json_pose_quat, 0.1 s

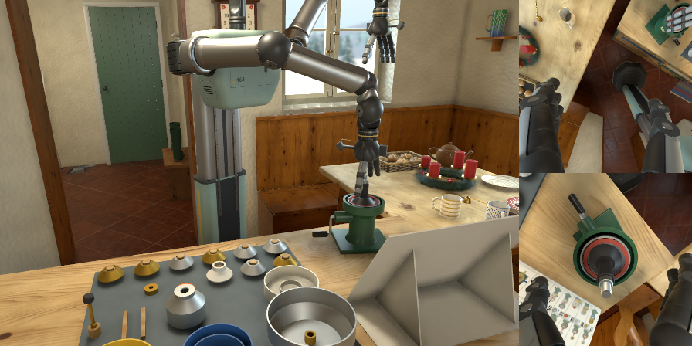R 591 80 202, 0 1 -100, -41 91 1, 126, tips 0 -93 134, 23 100 131, 0 94 135, -23 100 132. L 365 430 566, 0 0 -100, 0 -100 0, 126, tips 0 76 145, 23 -74 147, 0 -74 147, -23 -74 147. Base. Camera 1231 -857 607, -74 60 -31, 63 77 -2
{"right": {"position": [0.591, 0.080, 0.202], "rotation": [0.001, -0.207, 0.978, 0.007], "gripper": 0.126, "thumb": [0.000, -0.093, 0.134], "index": [0.023, 0.100, 0.131], "middle": [0.000, 0.094, 0.135], "ring": [-0.023, 0.100, 0.132]}, "left": {"position": [0.365, 0.430, 0.566], "rotation": [0.001, 1.000, 0.000, -0.001], "gripper": 0.126, "thumb": [0.000, 0.076, 0.145], "index": [0.023, -0.074, 0.147], "middle": [0.000, -0.074, 0.147], "ring": [-0.023, -0.074, 0.147]}, "base": [0.000, 0.000, 0.000]}

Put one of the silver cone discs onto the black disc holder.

{"right": {"position": [0.591, 0.081, 0.202], "thumb": [0.000, -0.102, 0.126], "index": [0.023, 0.103, 0.128], "middle": [0.000, 0.102, 0.129], "ring": [-0.023, 0.103, 0.128]}, "left": {"position": [0.364, 0.430, 0.566], "rotation": [0.000, 1.000, 0.000, -0.001]}}
